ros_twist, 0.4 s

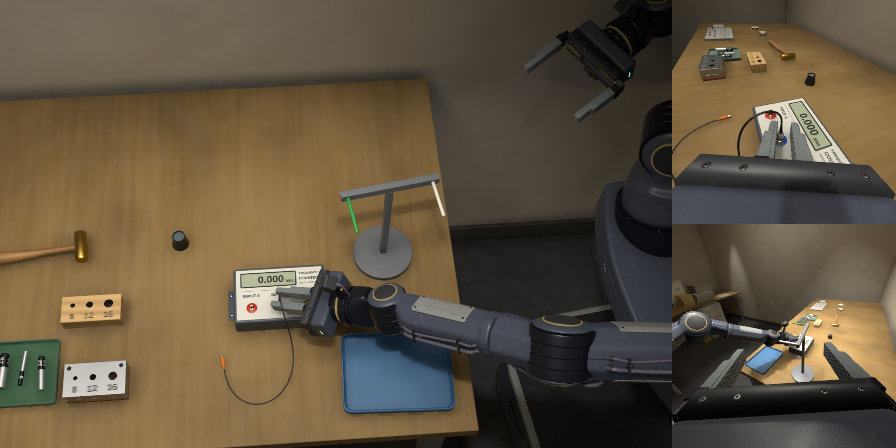R 280 -270 1192, 89 40 -22, 41 -91 1, 110. L 774 -138 869, 78 -44 -43, -50 -87 -2, 17. Camera 831 564 2423, -10 -47 -88, -98 20 1

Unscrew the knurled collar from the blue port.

right_twist: {linear: {x: 0.000, y: 0.001, z: 0.000}, angular: {x: 0.00, y: 0.00, z: 0.00}}
right_gripper: {position: 0.110}
left_twist: {linear: {x: -0.001, y: 0.003, z: 0.000}, angular: {x: 0.16, y: -0.17, z: -1.12}}
left_gripper: {position: 0.017}
